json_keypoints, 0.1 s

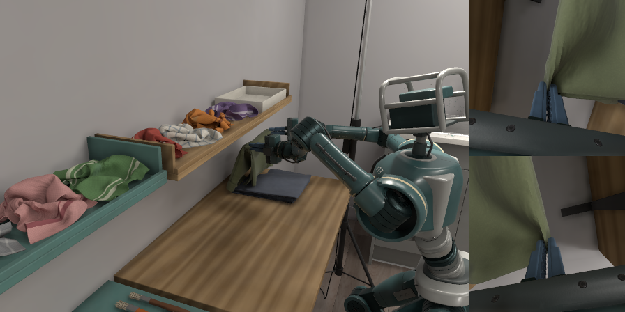R 685 -285 1022, 92 38 -8, 8 1 100, 5. L 645 -50 1018, 100 -3 -9, -9 -1 -100, 4. Base. Camera -123 1241 1509, 52 -79 -33, -83 -55 1
{"right": {"points": [574.7, -330.7, 1031.9, 684.1, -285.2, 1009.5, 686.2, -284.8, 1034.2]}, "left": {"points": [525.6, -46.6, 1029.2, 643.9, -50.3, 1006.3, 646.1, -50.0, 1029.9]}, "base": [0.0, 0.0, 0.000]}

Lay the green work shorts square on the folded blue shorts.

{"right": {"points": [554.9, -335.3, 1029.8, 662.6, -289.8, 1000.9, 665.9, -289.5, 1020.6]}, "left": {"points": [506.0, -48.9, 1028.7, 622.6, -54.0, 999.1, 625.9, -53.5, 1018.8]}, "base": [0.0, 0.1, 0.000]}
